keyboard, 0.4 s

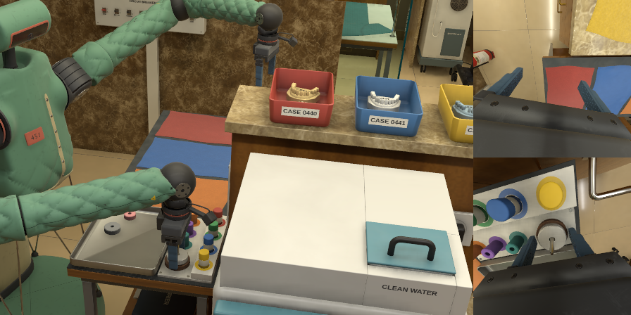R -105 965 1227, 0 100 0, -16 0 -99, 64. L 131 815 2022, 0 100 0, -39 0 -92, 110. Base. Camera 998, 2 49 87, 100 -4 0

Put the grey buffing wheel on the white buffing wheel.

R> a2 r7
